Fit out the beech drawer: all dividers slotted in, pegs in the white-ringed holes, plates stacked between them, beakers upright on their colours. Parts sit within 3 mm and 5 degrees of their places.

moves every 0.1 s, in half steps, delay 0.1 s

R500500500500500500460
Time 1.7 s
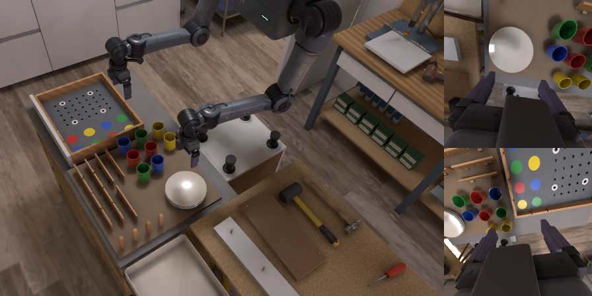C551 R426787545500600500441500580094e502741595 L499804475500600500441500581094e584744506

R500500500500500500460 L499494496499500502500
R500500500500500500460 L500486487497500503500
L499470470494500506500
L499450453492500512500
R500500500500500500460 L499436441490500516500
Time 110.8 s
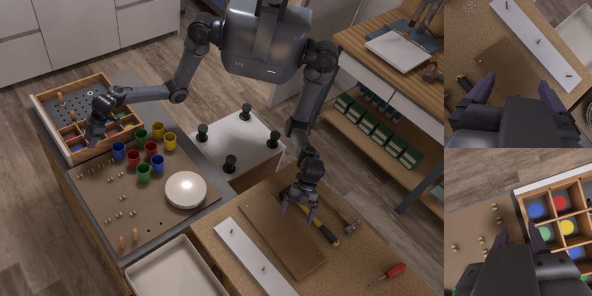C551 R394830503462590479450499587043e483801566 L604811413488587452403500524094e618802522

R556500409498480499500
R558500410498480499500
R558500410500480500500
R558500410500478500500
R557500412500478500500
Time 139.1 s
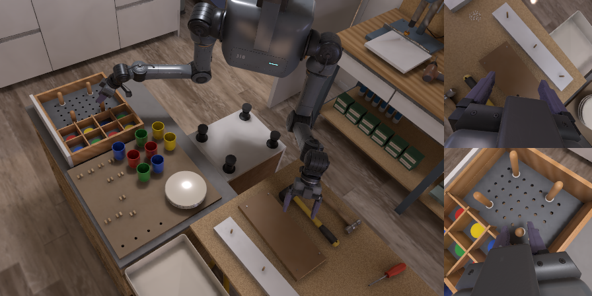C551 R389834580443582505507499600040e510792593 L604799413488587451403500524094e618792521

R500462500e500460500 L500462500e500460500
R500462500e500460500 L500462500e500460500
R500458500e500460500 L500458500e500460500
R500458500e500460500 L500460500e500460500
R500460500e500460500 L500460500e500460500
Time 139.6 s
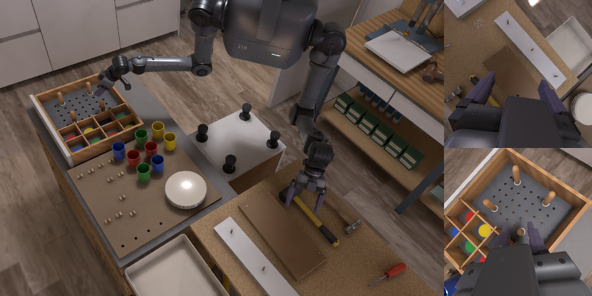C551 R389823580443582505507499600040e510781593 L604787413488587452403500524094e618781521

R500464500e500460500 L500462500e500460500
R500462500e500460500 L500462500e500460500
R500464500e500460500 L500466500e499460502
R500472500e501458503 L500474500e500460506
R500486500e501474503 L500486500e501476504
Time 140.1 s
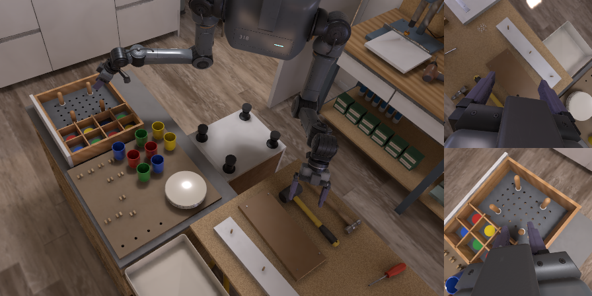C551 R389813580443582505507499600040e510770593 L604777413488587452403500524094e618770521

hold
hold
hold
hold
R501500498500500500460
R503500486502496501500
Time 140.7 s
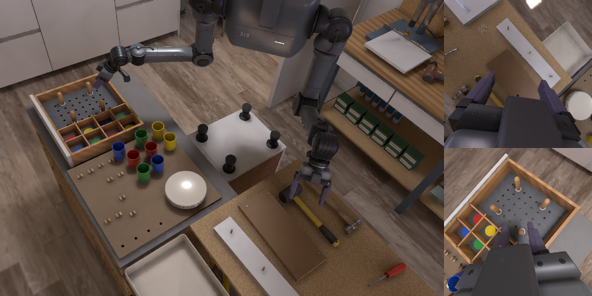C551 R389812580443582505507499600040e510767594 L604776413488587452403500524094e618767522

R504502468504490499500
R510504440508480501500
R512508415512472502500
R516510402514468503500
R520510397515466501500
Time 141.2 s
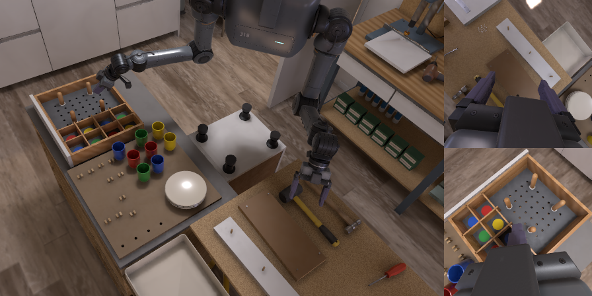C551 R391813565442581501490492599000e508766597 L604776413488587452403500524094e618767522

R522510396515466501500
R524512398515466501500
R527510399514466503500
R531510403514464503500
R534512406516464501500
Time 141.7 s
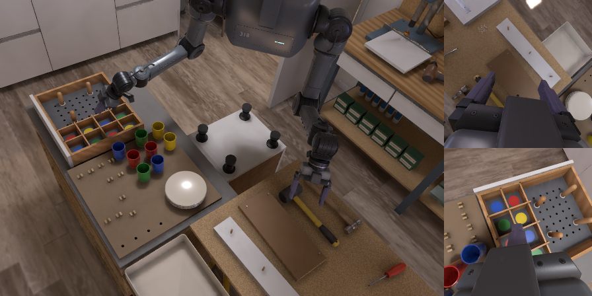C551 R398816537441581493459478589000e497764602 L604776413488587452403500524094e618767522

R536510406516466501500
R537508407515466501500
R543510411515464501500
R548512415515464501500
R549512417515466501500
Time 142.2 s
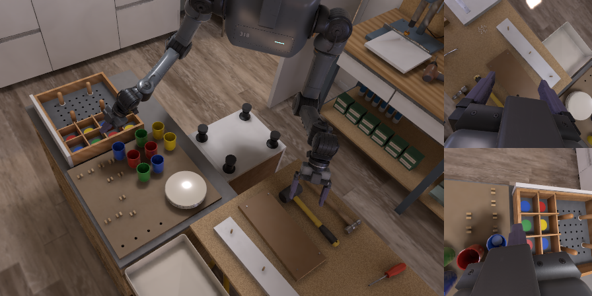C551 R408819511444581486433465566000e484762598 L604776413488587452403500524094e618767522

R552510420515466501500
R553510423515466501500
R559512425515464501500
R563510426515464501500
R563510431515466501500
